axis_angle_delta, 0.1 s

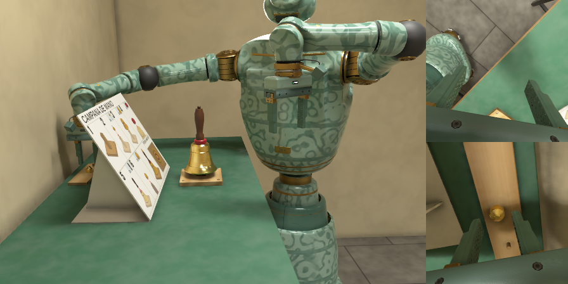R 563 -523 51, 0 0 -100, 51 -86 0, 40. L 527 143 217, -1 0 -100, 87 -50 -1, 80. Base. Camera 1435 454 417, -84 -48 -24, -49 87 -2

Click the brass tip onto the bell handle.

right position: 0.0 0.0 -1.9; rotation: 0.01 -0.88 -0.48 0.1
left position: 0.0 0.0 0.0; rotation: -0.02 0.97 -0.22 0.1
